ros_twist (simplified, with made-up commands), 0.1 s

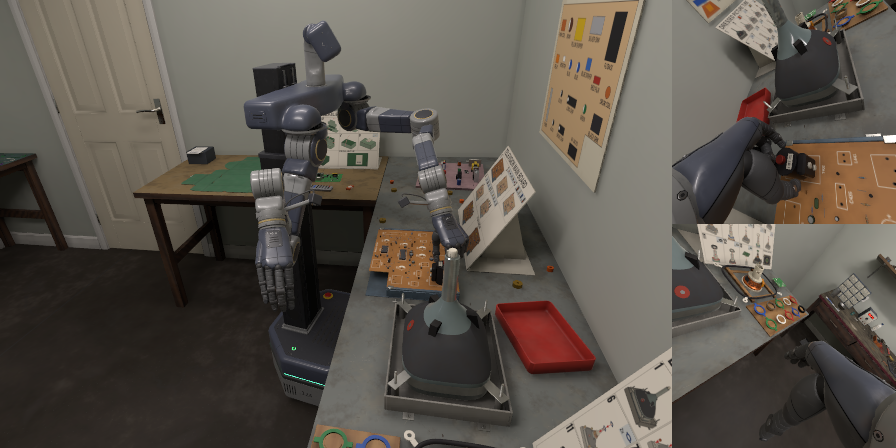R 201 -601 915, 0 0 -100, 50 -86 0, 96, tips 15 -12 123, 21 106 124, 4 106 125, -13 107 122, -28 104 102. L 501 -272 825, -2 -2 -100, -66 76 0, 34, tips 15 -13 124, 15 -80 126, 7 -44 73, -10 -41 62, -22 -39 58. Base. Camera 600 -1223 1443, -35 82 -46, 93 37 -6

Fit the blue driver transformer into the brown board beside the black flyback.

right_twist: {linear: {x: 0.000, y: 0.000, z: 0.000}, angular: {x: 0.00, y: 0.00, z: 0.00}}
right_gripper: {position: 0.096}
right_thumb: {thumb_x: 0.000, thumb_y: 0.000, thumb_z: 0.000}
right_index: {index_x: 0.000, index_y: 0.000, index_z: 0.000}
right_middle: {middle_x: 0.000, middle_y: 0.000, middle_z: 0.000}
right_ring: {ring_x: 0.000, ring_y: 0.000, ring_z: 0.000}
right_little: {little_x: 0.000, little_y: 0.000, little_z: 0.000}
left_twist: {linear: {x: -0.003, y: -0.005, z: 0.023}, angular: {x: 0.00, y: 0.00, z: 0.00}}
left_gripper: {position: 0.034}
left_thumb: {thumb_x: 0.000, thumb_y: 0.000, thumb_z: 0.000}
left_index: {index_x: 0.000, index_y: 0.000, index_z: 0.000}
left_middle: {middle_x: 0.000, middle_y: 0.000, middle_z: 0.000}
left_ring: {ring_x: 0.000, ring_y: 0.003, ring_z: 0.011}
left_little: {little_x: 0.000, little_y: 0.000, little_z: 0.000}
cmd_vel: {linear: {x: 0.000, y: 0.000}, angular: {z: 0.00}}
